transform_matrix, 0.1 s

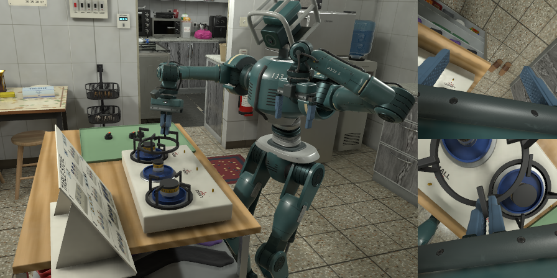R 508 -113 179, 19 15 -97, 62 -78 0, 6. L 290 284 297, 0 1 -100, 1 100 1, 110. Base. Camera 1191 970 632, -60 -72 -35, -78 62 4
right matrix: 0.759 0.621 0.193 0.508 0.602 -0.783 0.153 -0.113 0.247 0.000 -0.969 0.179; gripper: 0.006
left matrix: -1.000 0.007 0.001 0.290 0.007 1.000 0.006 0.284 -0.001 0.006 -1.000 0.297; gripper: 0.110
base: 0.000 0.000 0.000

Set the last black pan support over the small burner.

right matrix: 0.827 0.514 0.229 0.530 0.498 -0.858 0.127 -0.066 0.261 0.009 -0.965 0.158; gripper: 0.000
left matrix: -1.000 0.007 0.001 0.289 0.007 1.000 0.005 0.284 -0.001 0.005 -1.000 0.297
